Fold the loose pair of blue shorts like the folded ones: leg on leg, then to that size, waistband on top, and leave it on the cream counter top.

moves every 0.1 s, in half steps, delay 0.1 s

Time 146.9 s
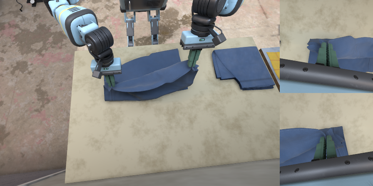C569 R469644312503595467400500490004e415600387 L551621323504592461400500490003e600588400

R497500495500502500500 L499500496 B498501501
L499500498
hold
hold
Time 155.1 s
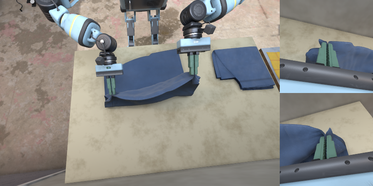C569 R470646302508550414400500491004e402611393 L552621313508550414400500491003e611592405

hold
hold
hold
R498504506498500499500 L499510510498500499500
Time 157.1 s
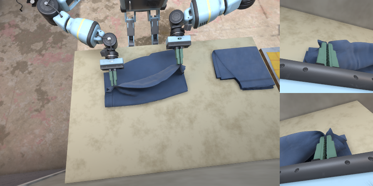C569 R468659318509535407400500490004e393623400 L549650344509535407400500491003e612597404

R498518522 L498538539e446448484
R499518520 L499538537e442464485
R499516520 L497536536e448478484
R497514518 L497530534e456486486
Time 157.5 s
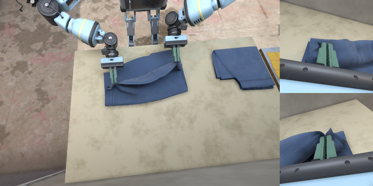C569 R468664323509534407400500490004e392625401 L549658352509534407400500491003e601588401

R498510516 L498526531e458490487
R500514516 L499530529e460500487
R498508514 L498524524e468502489
R498506508 L498512514e479500494
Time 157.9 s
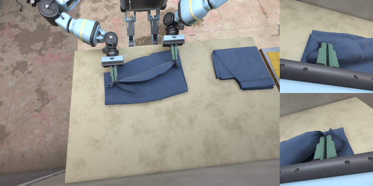C569 R468666327509534406400500490004e391626402 L548664359509534407400500491003e592588398

Le494500498
R502502501
hold
hold
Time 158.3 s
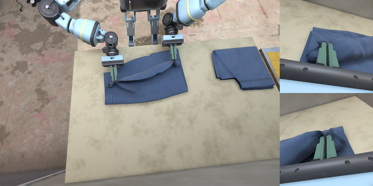C569 R467667327509534406400500490004e391627402 L548665360509534407400500490003e592587398

hold
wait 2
R498500506 L500502508
R499500512 L498504514
R498502516 L497506518
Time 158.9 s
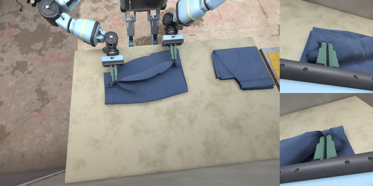C569 R467667328509534406400500490004e391627403 L548665361509535407400500490003e591588398

R497502518 L499506520
R497502518 L499504520
R499502518 L499504520
R498502516 L499504518
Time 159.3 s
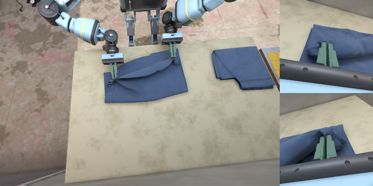C569 R467667332509534406400500490004e390628404 L547666365509534407400500491003e590590397

R499502512 L498504516
R498502506 Le492502498
hold
R499500502 L500500500
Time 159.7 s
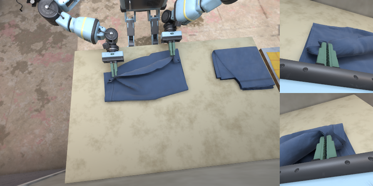C569 R467668334509534406400500490004e389628404 L547667368509534407400500490003e589591396

hold
hold
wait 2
R500500500500502500510 L501500504
R500500500500500500526 L502502509
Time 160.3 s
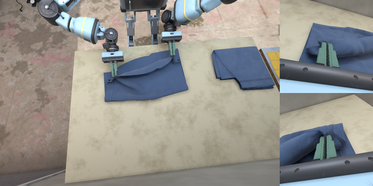C569 R467668335509534406400500490004e389628404 L547667368509534407400500490003e589591396

L503502513e492498498
R500500506500500500519 L503502513e490496497
R500498516 L503500511
R499494529 L502502509
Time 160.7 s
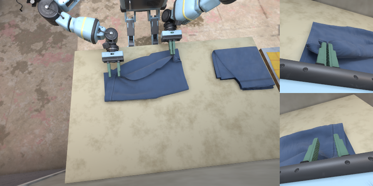C569 R467667336509534406400500490040e389628405 L547667370509534407400500491003e587591396

R493484550508500500500e482486514 L500502506
R490472568516500500500e477472517
R487462571522500502500e475464518
R486458567524500502500e479462517
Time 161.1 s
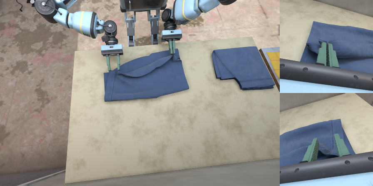C569 R465663347509542410400500490040e384623408 L548668371509534407400500491003e587592396

R486458552524500502500e484458514
R491464535524500502500e487462509
R496478515
R499494504
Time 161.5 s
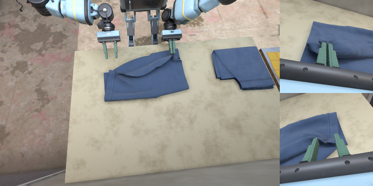C569 R463655357508557418400500490040e381616411 L548668371509534407400500490003e587592396

R500500500502502501500
hold
R500500500500500500500
hold
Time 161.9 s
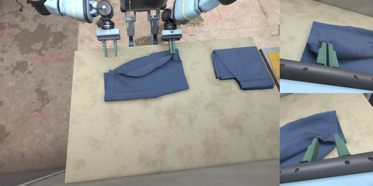C569 R463654358507558419400500491040e382616410 L548668371509534407400500490003e587592396

hold
L500500500500500500510
L501502502500500500527
L500502506502500501500
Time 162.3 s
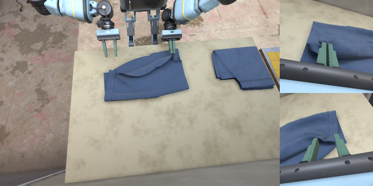C569 R462655358508558419400500491040e381616410 L548668371509534407400500490011e587592396

L497502512504500501522
L496498515508500500500
L493496519512500501500
L487482517518500501500
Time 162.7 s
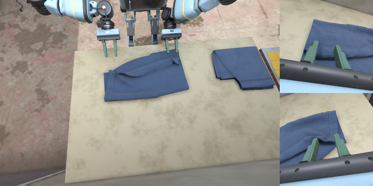C569 R462655358508558419400500491040e381616410 L547668374509539408400500490040e588590396

L484470512526500503500
L484460506530500504500
L485454502531500502500e550444538
L484448498531500502500e563468537
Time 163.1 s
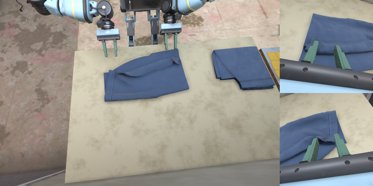C569 R462655358508557419400500491040e381616410 L544661377508556418400500490040e596578403

L484446492531500502500e566488532
L487454488531502502500e548488529
L489464489526502503500
L493480494516500502500
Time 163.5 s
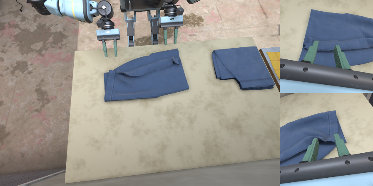C569 R463655358508558419400500491040e381616410 L540650375507574433400500491040e606575409

L499494498
hold
hold
R508502494508498502503 L503504495504500501503
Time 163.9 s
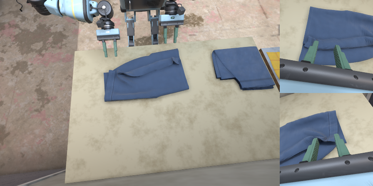C569 R462655358508558419400500491040e381616410 L540648374506577436400500491040e607574410

R516502488514496502507 L504506491510498501506
R521504483518496503500 L508508486514498502500
R524504481520496503504 L508510484516498502504
R528506480522496504500 L508512484518498503500
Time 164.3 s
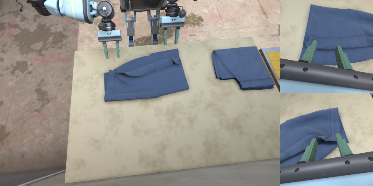C569 R466655355508566425401499488051e385614406 L541650372506582443401500489050e609576410

R531508477524494504505 L508514484518498503505
R533510476526494503500 L509518480518498503500
R535510476528494503506e542482466 L509520480520498501504
R537510477528494503500 L509524480520500501500
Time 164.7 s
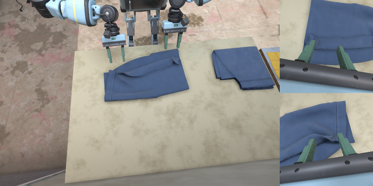C569 R473657350509579440401499484061e393611399 L543653368505589455401500488059e611579410

R540512475530494504505 L510526478520498503505
R542514476530494506500 L512528476522498504500
R544514476530494506503 L511528476522498502505
R544514476530492504500 L510530478522498502500
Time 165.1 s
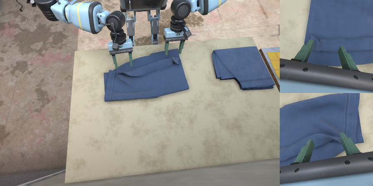C569 R482660345508591459402499479070e406610391 L545659363504595470401500487069e611584407

R544516476528492505500 L510530478522498504500
R548520474525492507500 L511532476520498503500
R553526473525492507500 L511532474520498503500
R548530475525492507500 L511534476520498503500
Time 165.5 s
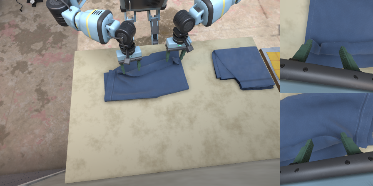C569 R492664339505598480404499473070e422612384 L548666358502599486401500485069e610591404

R542534480523492506500 L510538478518498503500
R532536488521492506500e567512489 L506538485514498502500e483524485
R522538495517494505500e553512493 L502536494510498501500
R513542499 L500536500
